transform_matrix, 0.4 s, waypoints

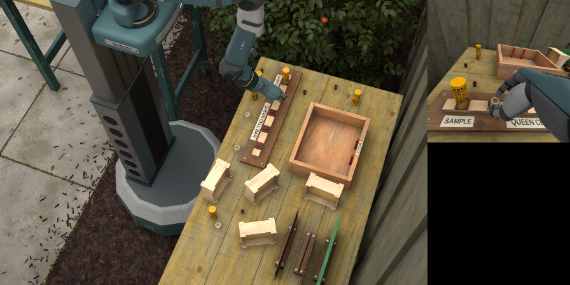R 473 129 50, 18 47 -87, 94 -35 0, 15, tips 15 26 125, 16 67 126, 7 44 70. Camera 800 -906 1662, -25 42 -87, 92 39 -8
matrix: 0.307 0.935 0.176 0.473 0.811 -0.354 0.466 0.129 0.498 -0.001 -0.867 0.050; gripper: 0.015; thumb: 0.015 0.026 0.125; index: 0.016 0.067 0.126; middle: 0.007 0.044 0.070

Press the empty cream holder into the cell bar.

matrix: 0.308 0.935 0.177 0.471 0.811 -0.355 0.465 0.130 0.497 0.000 -0.868 0.069; gripper: 0.014; middle: 0.006 0.044 0.073
